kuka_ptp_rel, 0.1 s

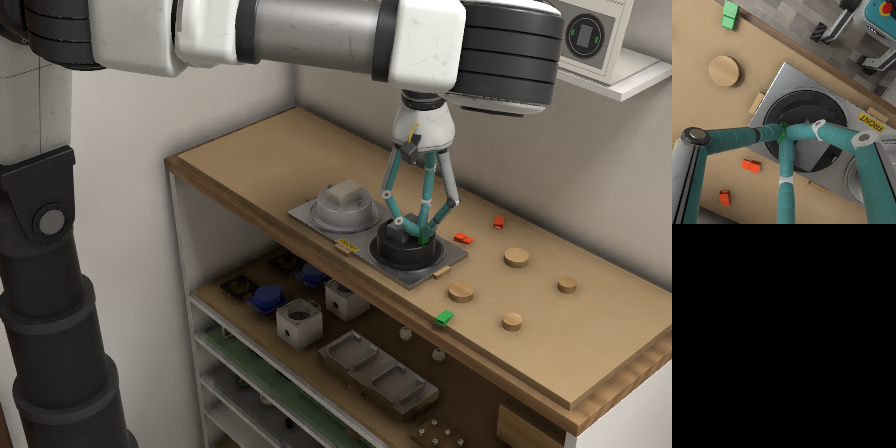R joints 86 57 -112 124 72 -70 -20, 469 -236 936, 3 0 -100, -1 100 0, 0, tips 0 -7 198, 5 5 198, -2 4 196. Torso joints 493. Base. Camera -375 -1000 1688, 56 63 -55, 74 -67 -2

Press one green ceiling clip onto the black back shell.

GRIP(0.0)
SET_thumb({thumb_x 0.0, thumb_y -5.3, thumb_z 1.8})
SET_index({index_x 5.6, index_y 3.4, index_z 2.2})
SET_middle({middle_x -5.4, middle_y 3.4, middle_z 2.2})
